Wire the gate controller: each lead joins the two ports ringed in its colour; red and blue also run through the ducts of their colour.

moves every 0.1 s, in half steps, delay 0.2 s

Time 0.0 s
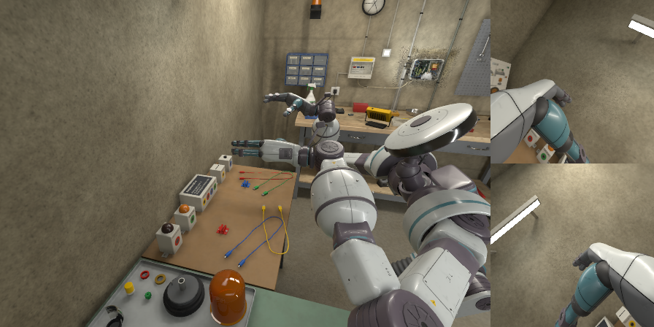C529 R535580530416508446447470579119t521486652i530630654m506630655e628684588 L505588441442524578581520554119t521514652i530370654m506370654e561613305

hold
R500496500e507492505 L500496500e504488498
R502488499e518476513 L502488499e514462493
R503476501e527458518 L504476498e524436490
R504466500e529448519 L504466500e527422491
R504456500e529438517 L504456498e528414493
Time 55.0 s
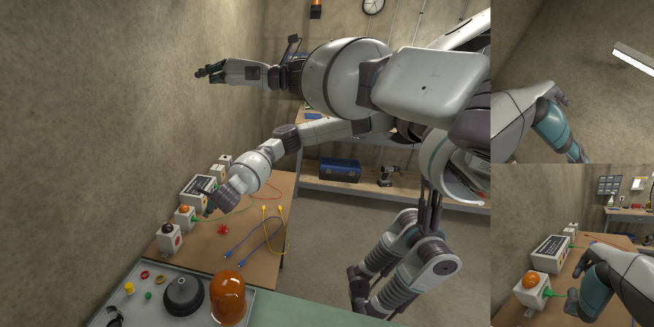C529 R458669456450586515525498597011t524536633i526581635m509554592e546611512 L481533440444529577583519553074t522509653i522383655m508446593e570521306

R545460581501462506500e544462647 L526596528486514489500t500490500i500511495
R555466593500462504500e558460654 L528604529487512491500t500491499i501511489
R559470596497464503500e571462652 L528608527489510490500t500491499i502510484
R560474598497468503500e581464645 L527606525489510490500t500492495i503508485
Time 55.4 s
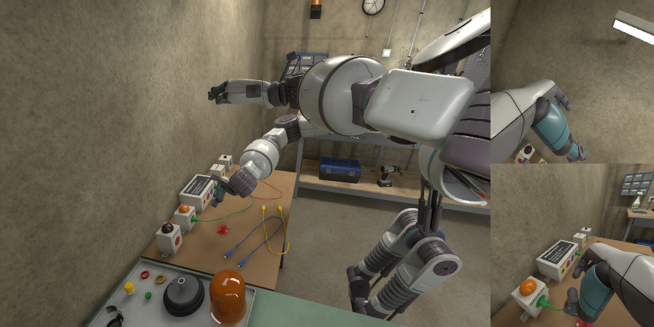C529 R468662471445584499496498600011t524536633i526581635m509554592e554605540 L486556446456543579590516542050t522494654i522401650m508446593e567525306

R560476598499470503500e590464637 L524606524490510492500t501490488i502508491
R560476598499470503500e601464630 L525606526490510492500t502489482i502509497
R559478601499470503500e612464623 L525606526490508493500t502490485i501505500
R559478601499472503500e623464616 L525606526490508493500t501491491i501505500
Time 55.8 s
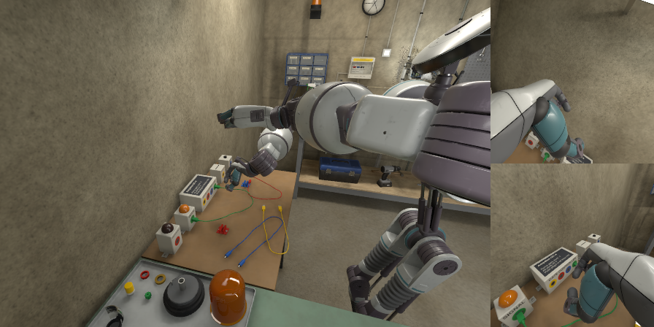C529 R479658488445582488476498597011t524536633i526581635m509554592e572598569 L491575450463550578593514535034t523482645i525410635m508446593e560531310

R561480600496472502500e635464608 L526606528490508493500t500491497i500505500
R560482598496472502500e640466597 L525606526490508493500t500492499
R554484590496474502500e637468581 L523596522491508495500t500494500
R535488559499482503500 L516562515494504496500t500498500
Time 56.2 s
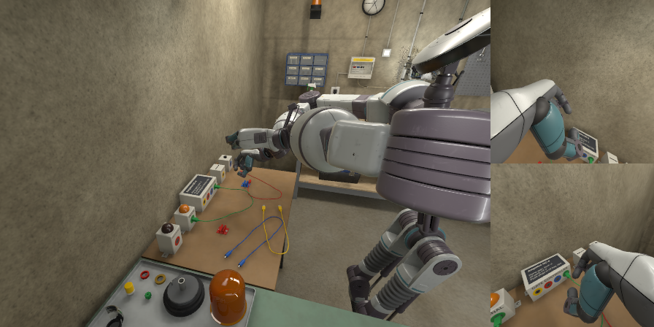C529 R491653507447581476457499590011t524536633i526581635m509554592e598590591 L497598456470557577595511529018t524470633i526418635m508446593e552539316

R514494527 L507526506t500499500
L499508498499500498500t500498500
Lt500498499i500504499m500500499
Lt500499500i500501500m500499500
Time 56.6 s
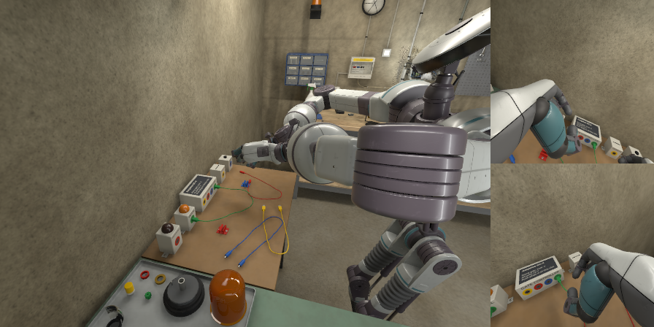C529 R498652518449580470448499585011t524536633i526581635m509554592e611588597 L500608459473560575596511526014t524466633i526419635m508446593e549542318

L501498502t500499500m500500501
Li500498500m500500501
hold
hold
